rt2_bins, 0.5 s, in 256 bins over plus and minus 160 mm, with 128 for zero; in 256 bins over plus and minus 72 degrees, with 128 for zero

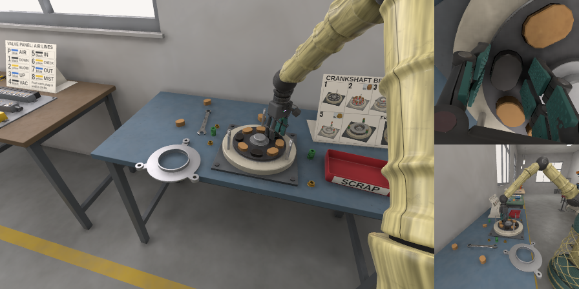R 791 -475 74, -1 -1 -100, -24 97 0, 50. Base. Camera 133 -25 608, 75 -22 -62, -28 -96 0

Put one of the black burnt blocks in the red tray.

0 128 128 128 128 127 128 255 128 128 128
